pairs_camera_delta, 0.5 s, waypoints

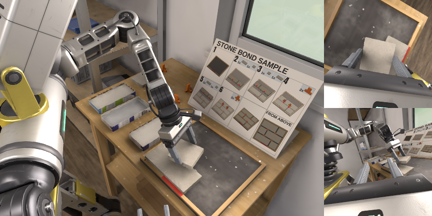R -21 250 598, -15 -77 62, 99 -10 12, 52. L 78 140 824, 37 82 43, -56 57 -60, 86. Base. Camera 726, 0 -75 -66

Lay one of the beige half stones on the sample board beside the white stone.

R: position x=+0 y=+0 z=+0 rotation rx=+0.3 ry=+0.2 rz=+0.3 | L: position x=+35 y=+69 z=-93 rotation rx=+2.3 ry=+6.8 rz=+12.7 grip=-15 | base forward=+0 left=+0 turn_left=+0.0
